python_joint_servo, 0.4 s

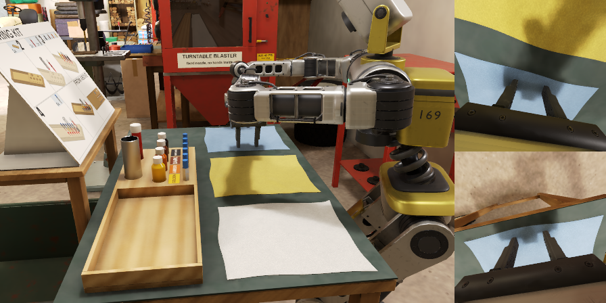R joints 75 58 -76 88 -93 91 -81, 474 -324 17, -3 8 -100, -94 -35 0, 51. L joints 86 -3 -92 81 -96 78 15, 406 -133 18, 6 -16 -99, 94 35 0, 50. Torso joints 307. Base. Camera 179 997 453, 24 -90 -37, -97 -25 -1
right.servo_j([1.314, 1.012, -1.325, 1.540, -1.617, 1.580, -1.421])
right.gripper.move(0.051)
left.servo_j([1.496, -0.060, -1.609, 1.406, -1.681, 1.359, 0.265])
left.gripper.move(0.050)
torso.move(0.307)
base.move(0.000, 0.000, 0.000)

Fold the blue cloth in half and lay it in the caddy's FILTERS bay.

right.servo_j([1.310, 1.013, -1.327, 1.537, -1.619, 1.575, -1.432])
left.servo_j([1.492, -0.060, -1.613, 1.404, -1.685, 1.355, 0.265])
